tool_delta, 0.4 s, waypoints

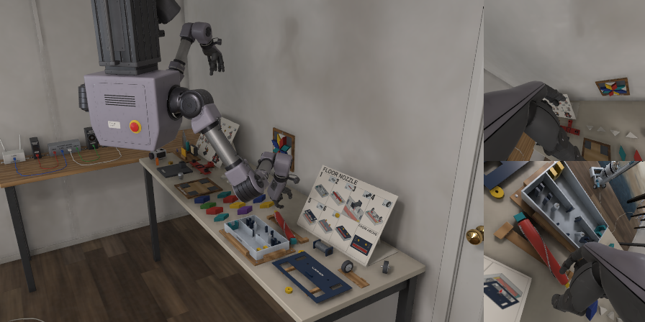R 177 834 1727, 45 73 52, -75 62 -22, 23, tips 15 20 124, 23 73 125, 5 44 74, -11 40 66, -27 37 59. L -131 299 2085, 0 100 0, -36 0 -93, 96, tips 15 12 123, 26 -105 124, 5 -106 125, -16 -106 122, -40 -102 103. Base. Camera 967, -1 35 94, 100 2 0

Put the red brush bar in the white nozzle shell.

R518540527473545528499t500500500i500500500m500500501r500500500l500500500 L500500500 B500500500
